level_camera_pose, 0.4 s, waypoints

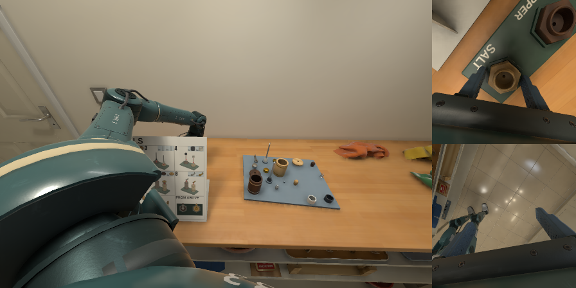R 636 185 -239, 0 100 0, 68 0 -73, 110. L -111 521 571, -15 98 -8, -47 0 88, 64. Base. Head 47 37. Camera 1439, 0 60 80, 100 0 0
R659546190500600500568500427110 L472630393485598492453500588064 B500500500 E500500

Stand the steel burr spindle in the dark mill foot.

L472628393484598492453500588066
